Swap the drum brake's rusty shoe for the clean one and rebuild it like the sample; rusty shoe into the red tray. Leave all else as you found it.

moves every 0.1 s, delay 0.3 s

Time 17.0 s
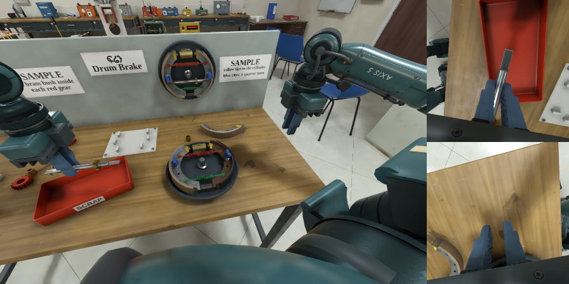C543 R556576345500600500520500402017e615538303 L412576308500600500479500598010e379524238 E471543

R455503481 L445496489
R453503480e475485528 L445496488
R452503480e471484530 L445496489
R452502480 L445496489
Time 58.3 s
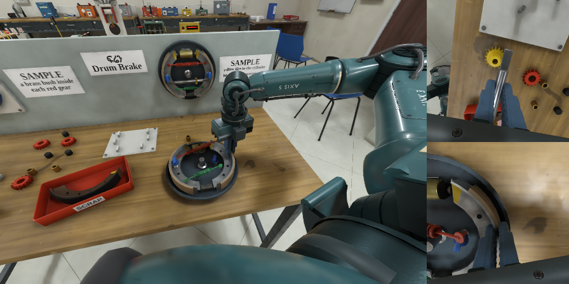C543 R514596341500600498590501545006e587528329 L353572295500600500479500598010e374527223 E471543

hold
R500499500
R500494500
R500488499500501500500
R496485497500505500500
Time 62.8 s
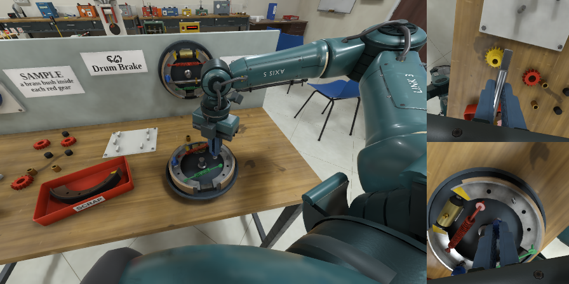C543 R502587334501600500586500448007e576520333 L353572295500600500479500598010e374527223 E471543

R506496501500518501500
R507498501500518500500
R508499502500518500500e507497496
R509500502500518500500
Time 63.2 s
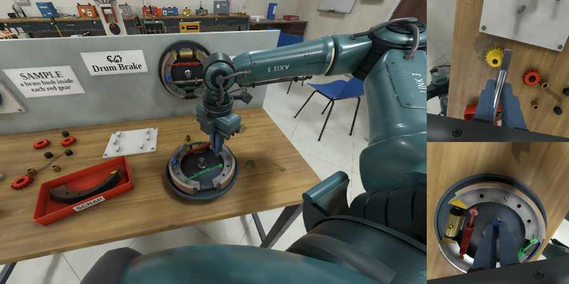C543 R504584334500600500567500426007e579519331 L353572295500600500479500598010e374527223 E471543

R510500502500518500500
R510500502500518500500
R510500502500518500500
R509502501500516500500
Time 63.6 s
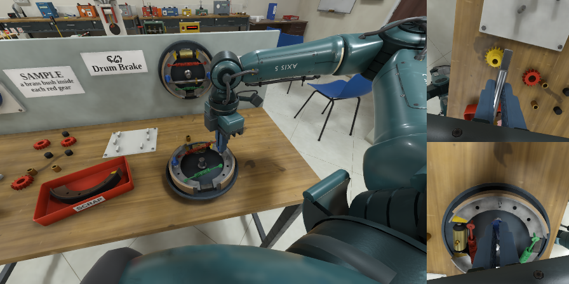C543 R507584335500600500548500412007e581519330 L353572295500600500479500598010e374527223 E471543

R506505501500512500500
R504505501500508500500
R502503500
hold
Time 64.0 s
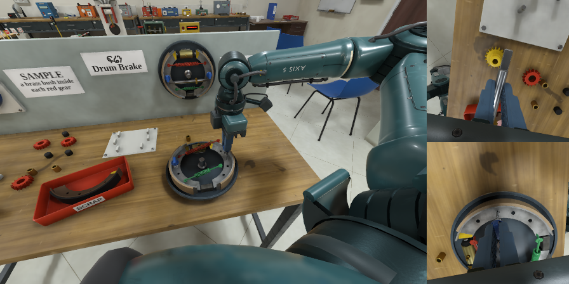C543 R511584335500600500525500403007e585520329 L353572295500600500479500598010e374527223 E471543

hold
hold
R500502501
R500503501
R499505501
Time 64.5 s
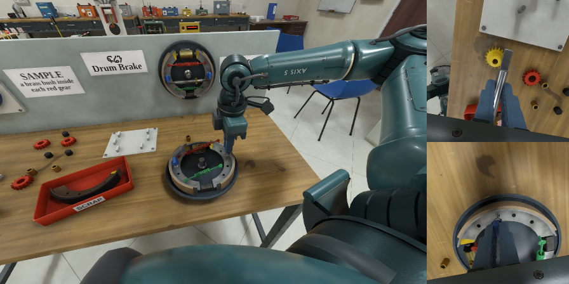C543 R512585335500600500520500402007e586521328 L353572295500600500479500598010e374527223 E471543

R499506500
hold
R500502500500500500500
hold
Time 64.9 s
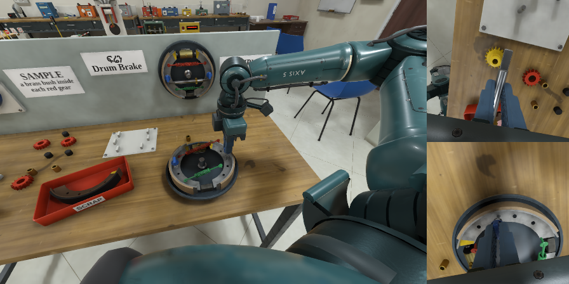C543 R512587336500600500521500402007e585521329 L353572295500600500479500598010e374527223 E471543

hold
R500503500
R500506500
R500509501
R500508501
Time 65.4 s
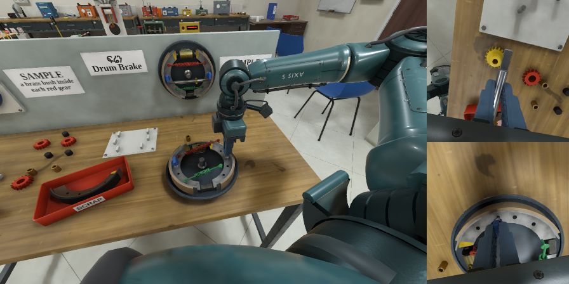C543 R512588335500600500520500402007e585522329 L353572295500600500479500598010e374527223 E471543

R500505501
hold
hold
R500504501500507501500
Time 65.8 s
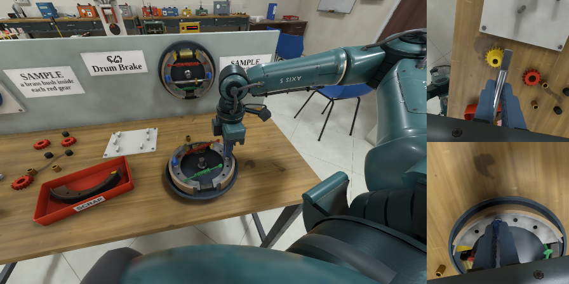C542 R512591336501600500521500402007e585523329 L353572295500600500479500598010e374527224 E471543

R500504501500516501500e500498499
R500504501500529501500e499497499
R500504501500539501500e500497499
R500504501500545501500
R500503500500546501500
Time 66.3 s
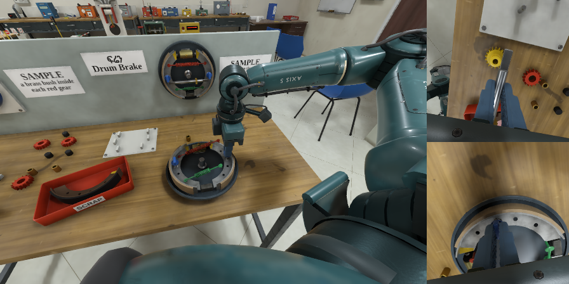C542 R512590336501600500510500401007e585522329 L353572295500600500479500598010e374527224 E471543

R500503500500546501500
R499503500500545501500
R499503500500545501500e500498500
R499503500500541501500
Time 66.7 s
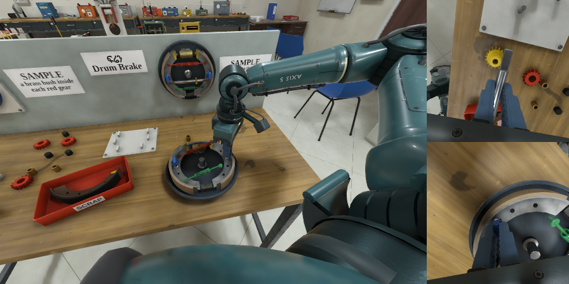C542 R512591336501600500446500416007e585521329 L353572295500600500479500598010e374527224 E471543

R499503500500533501500
R499502500500523501500
R499502500501517501500
R499502500501513501500
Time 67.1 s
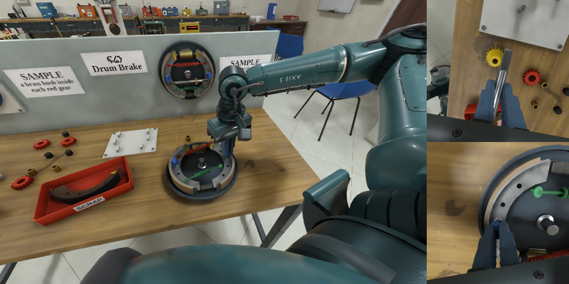C542 R512591336501600499408501461007e584521329 L353572295500600500479500598010e374527224 E471543

R499502500500508501500
hold
hold
R500500500500500500500
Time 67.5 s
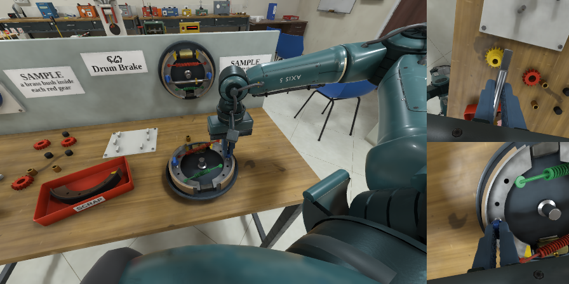C543 R512591336501600499402501482007e584521329 L353572295500600500479500598010e374527223 E471543

hold
hold
hold
R500500500500501500511
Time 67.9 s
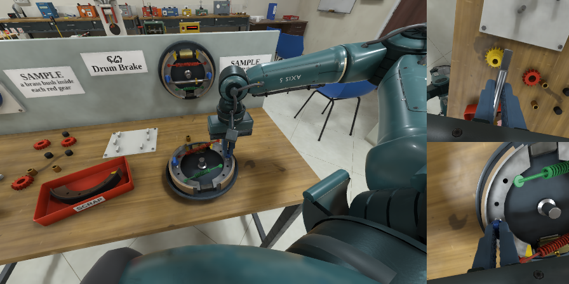C543 R512591336501600499402501481007e585521329 L353572295500600500479500598010e374527223 E471543

hold
hold
R500500500500500500500
hold
R499496500500501500500
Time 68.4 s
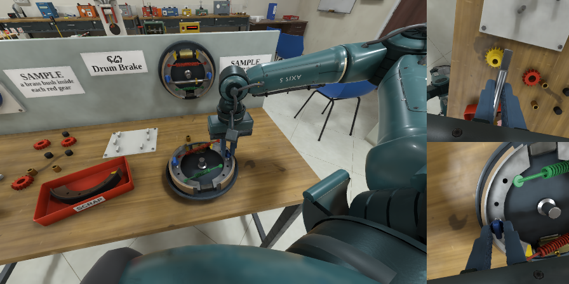C543 R512591336501600499402501482018e585521329 L353572295500600500479500598010e374527223 E471543

R499491500501501501500
R500487500500498500500
R501485499499492499500
R500487499498487497500
R500491499498484496500
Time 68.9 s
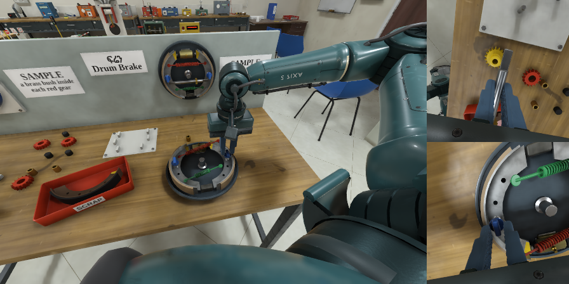C543 R512588336501600500402500482018e585520328 L353572295500600500479500598010e374527223 E471543

R499494500497482496500
R497495501497482497500
R495496501497482497500
R492496501498482496500
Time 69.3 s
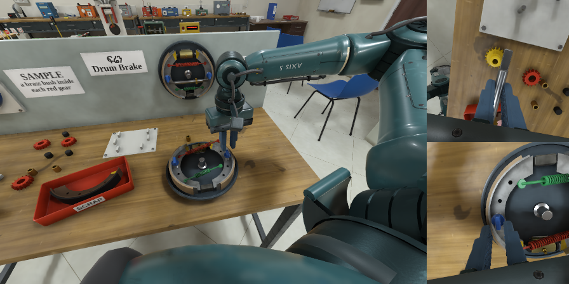C543 R512584335505600497408504461018e583518329 L353572295500600500479500598010e374527223 E471543

R489497501498482496500e480492506
R487498502498482496500
R487498503497482496500
R488498503497482496500
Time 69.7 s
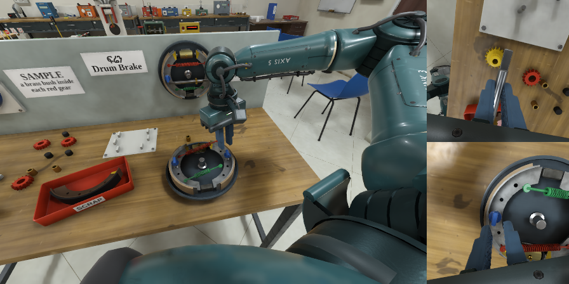C543 R508582336512599495422506438018e576516332 L353572295500600500479500598010e374527223 E471543

R488499502497482497500
R487498502498482497500
R487498502498482497500
R487498503498482496500
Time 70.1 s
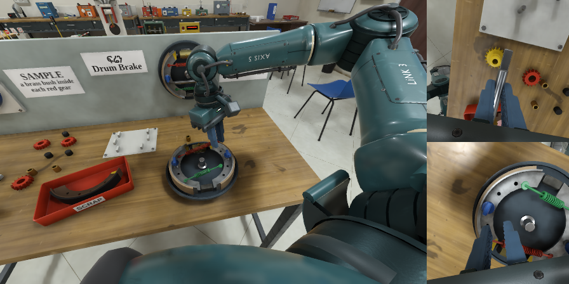C543 R504581337518598495438507422018e569515333 L353572295500600500479500598010e374527223 E471543

R488498503497482496500
R487498503497482496500
R487498503498482497500
R487498503498482497500
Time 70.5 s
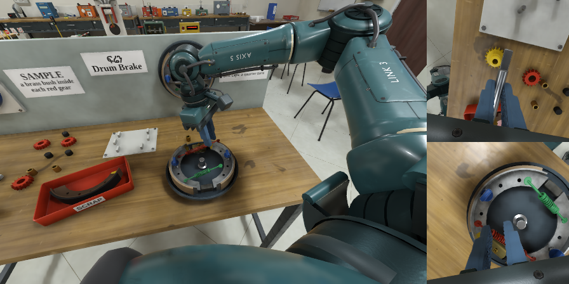C543 R498580338524597497464506407018e558514335 L353572295500600500479500598010e374527223 E471543

R488498503498482496500e480497500
R487499503498482496500e480496499
R489501503498482496500
R493503503497483497500
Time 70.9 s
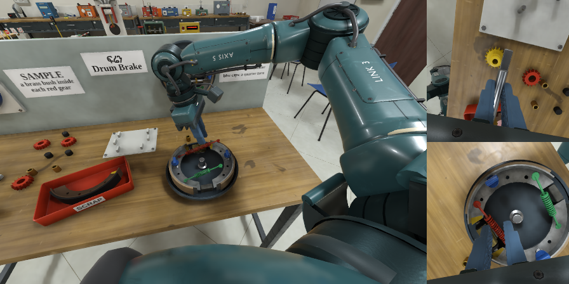C543 R492580339530595501490504401018e550514336 L353572295500600500479500598010e374527223 E471543

R497507503497485497500
R501510502498488498500
R502508501499492499500
hold
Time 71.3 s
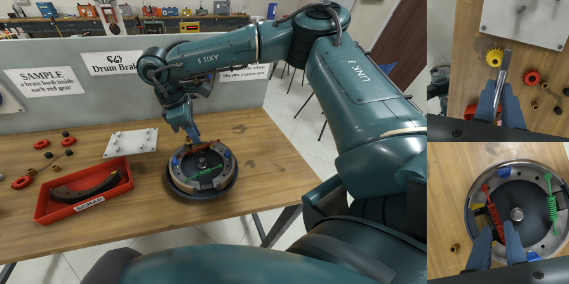C543 R489580340533594504513500401018e545514336 L353572295500600500479500598010e374527223 E471543

hold
R502505500501501500500
R504510501501502500500
R507515501
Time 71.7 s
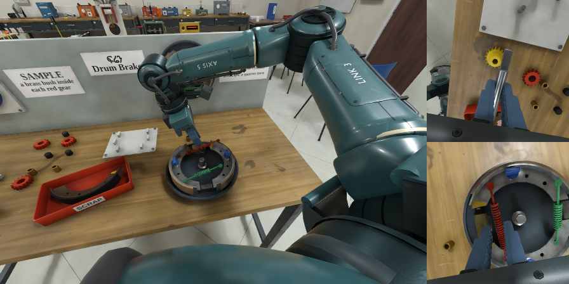C543 R490583341534594506522498403018e544516336 L353572295500600500479500598010e374527223 E471543

R507517501
R506516501
R504512501
R503507500
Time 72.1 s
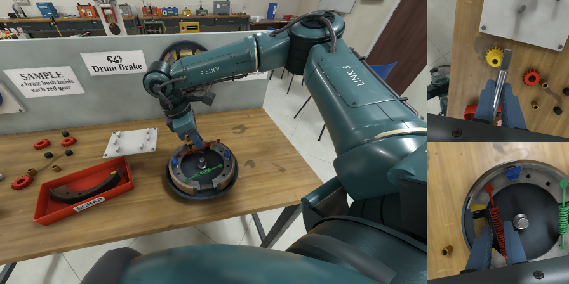C543 R492587341535594507521499402018e545517337 L353572295500600500479500598010e374527223 E471543

hold
R500500500
hold
R500500500500501500482
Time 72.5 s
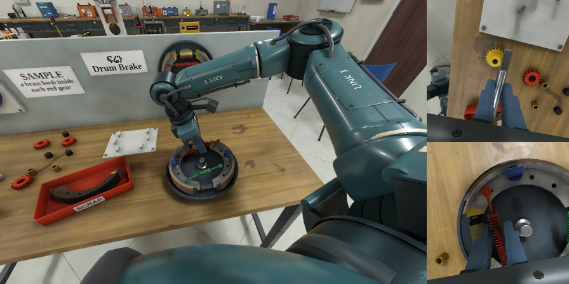C543 R493592341534594507521499402018e547520338 L353572295500600500479500598010e374527223 E471543

R500500500
hold
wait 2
R500502501499499504500
R500506501499499508500
